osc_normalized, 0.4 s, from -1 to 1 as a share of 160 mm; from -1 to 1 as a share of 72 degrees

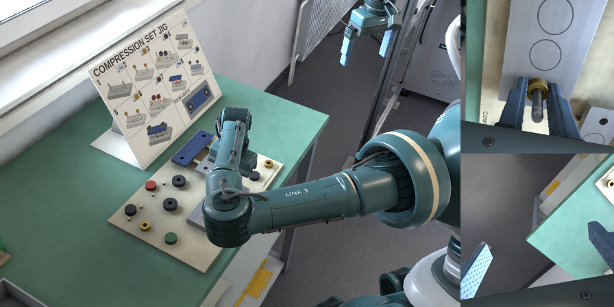R 416 17 326, 0 0 -100, 0 100 0, 110. L 382 385 46, -1 0 -100, 83 56 0, 23. Base. Camera -366 798 933, 65 -35 -67, -43 -90 5

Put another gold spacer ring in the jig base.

[0.000, 0.000, 0.000, 0.000, 0.000, 0.000, -1.00, 0.001, -0.001, -0.009, 0.000, 0.000, 0.000, 0.32, 0.000, 0.000, 0.000]
